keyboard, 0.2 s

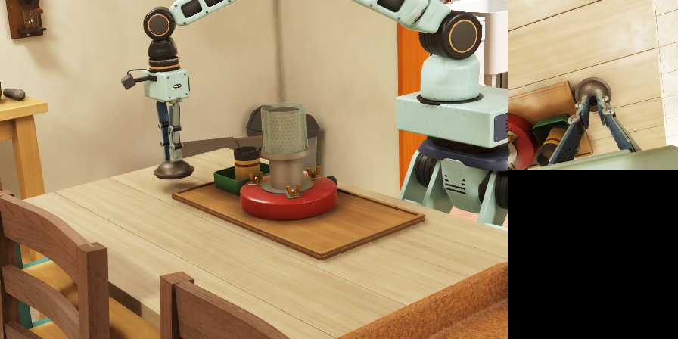R -212 464 1717, 0 100 0, -60 0 80, 16. Base. Camera 547, -2 29 96, 100 7 0

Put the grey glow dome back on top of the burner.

> d12 r42 s8 x16
